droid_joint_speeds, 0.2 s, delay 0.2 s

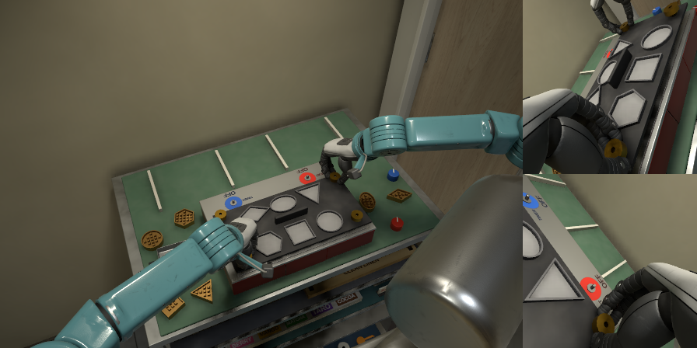R joints 114 33 -94 103 66 -69 60, 591 -89 934, 0 -1 -100, 96 26 0, 18, tips 15 30 124, 24 63 125, 6 63 124. L joints 139 63 -120 133 79 -51 42, 465 189 934, 0 0 -100, -84 55 0, 17, tips 16 -31 124, 24 -63 125, 6 -63 125. Torso joints 189. Base. Camera 14 309 1683, 64 -23 -73, -37 -93 -3

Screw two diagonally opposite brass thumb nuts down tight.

[0.11, -0.55, -0.16, -0.42, 0.15, -0.89, 1.45, 0.97, 0.004, 0.002, -0.005, 0.000, 0.000, 0.000, 0.000, 0.000, 0.000, -0.89, -0.09, 0.93, -0.68, 1.32, -0.57, -2.55, 0.98, 0.000, 0.000, 0.000, 0.000, 0.000, 0.000, 0.000, 0.000, 0.000, 0.000, 0.000, 0.000, 0.00]
